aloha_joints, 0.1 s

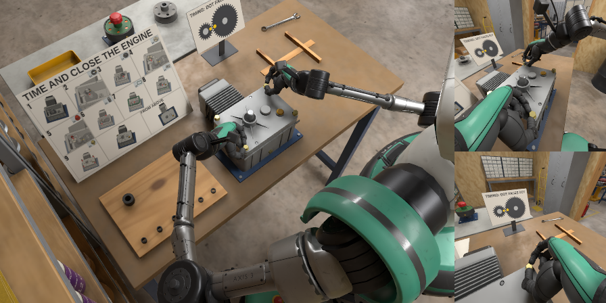R joints 18 25 -41 107 -7 -73 104, 518 -97 1008, 40 40 -82, 70 -72 -1, 2, tips 19 35 106, 19 58 108, 7 45 63, -10 42 56, -22 42 51. L joints 36 52 -55 99 99 -53 -12, 393 90 1005, -41 -39 -82, -69 72 1, 2, tips 18 -34 106, 18 -58 107, 7 -44 69, -10 -41 61, -21 -40 55. Torso joints 436. Base. Camera 5 472 1926, 39 -32 -87, -63 -78 0
[0.628, 0.902, -0.965, 1.726, 1.733, -0.918, -0.202, 0.02, 0.018, -0.034, 0.106, 0.018, -0.058, 0.107, 0.007, -0.044, 0.069, -0.010, -0.041, 0.061, -0.021, -0.040, 0.055, 0.322, 0.444, -0.715, 1.872, -0.128, -1.282, 1.822, 0.02, 0.019, 0.035, 0.106, 0.019, 0.058, 0.108, 0.007, 0.045, 0.063, -0.010, 0.042, 0.056, -0.022, 0.042, 0.051, 0.436, 0.000, 0.000, 0.000]

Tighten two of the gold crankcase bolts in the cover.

[0.735, 0.752, -0.991, 1.512, 1.835, -1.212, -0.508, 0.00, 0.018, -0.041, 0.102, 0.020, -0.050, 0.104, 0.007, -0.044, 0.069, -0.011, -0.041, 0.061, -0.021, -0.040, 0.055, 0.348, 0.272, -0.749, 1.775, -0.362, -1.530, 2.038, 0.00, 0.019, 0.050, 0.097, 0.022, 0.041, 0.098, 0.007, 0.045, 0.063, -0.010, 0.043, 0.055, -0.022, 0.042, 0.051, 0.436, 0.000, 0.000, 0.000]
